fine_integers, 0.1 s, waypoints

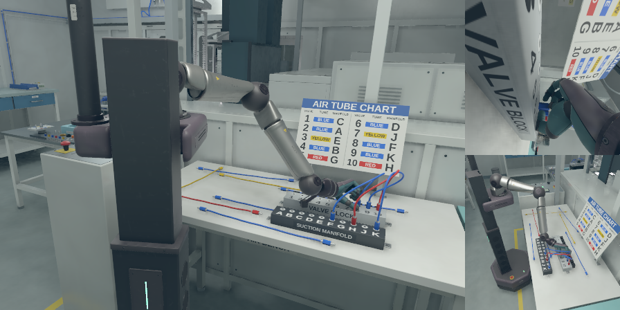R 301 -640 46, -16 -82 -54, 93 -32 20, 11, tips 16 29 105, 17 66 107, 7 43 71, -10 40 64, -22 40 56. Base. Camera -822 -265 554, 95 8 -29, 9 -100 2
30102,-63968,4597,19218,12218,-8559,1078,1621,2876,10542,1748,6646,10746,663,4261,7141,-1014,3993,6400,-2177,4004,5621,0,0,0

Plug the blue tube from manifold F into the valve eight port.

30065,-63569,4797,19257,12138,-8457,1772,1790,2380,10675,1653,6823,10746,563,4370,7583,-1014,3995,6792,-2150,3993,5787,-61,15,-5
